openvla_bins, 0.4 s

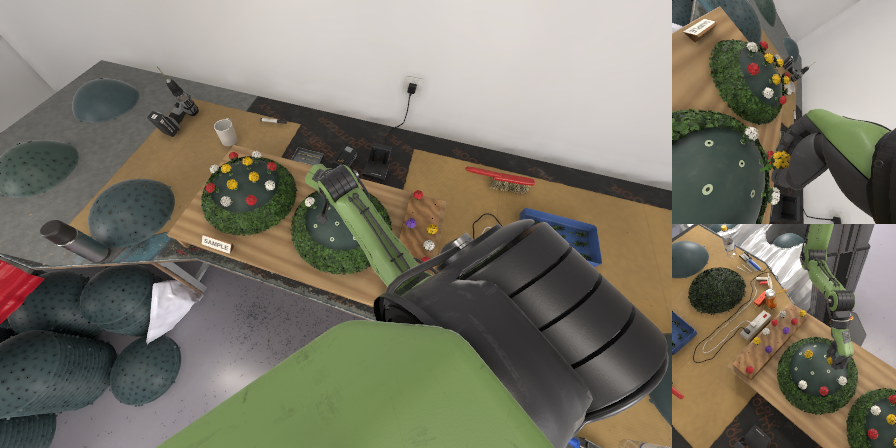R -24 -99 795, 30 15 94, -76 -56 33, 23, tips 15 28 125, 24 66 126, 6 66 126, -10 40 64. Head -33 60. Camera 940, 0 -50 -87

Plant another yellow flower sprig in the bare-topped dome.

120 140 159 118 130 122 51 128 128 128 128 128 128 128 128 128 128 128 128 128 128
